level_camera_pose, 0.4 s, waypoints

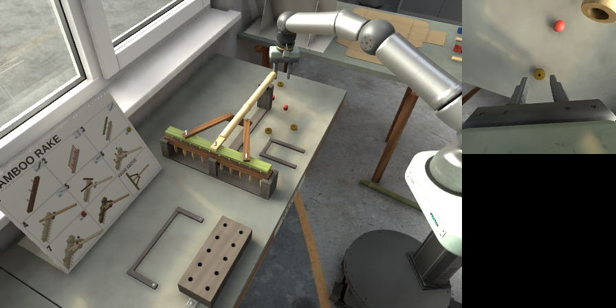R 204 828 1239, 0 100 0, -100 0 -2, 40. Camera 878, 0 72 69, 100 0 0
R551707560500600500400500498040

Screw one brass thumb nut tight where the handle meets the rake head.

R551716560
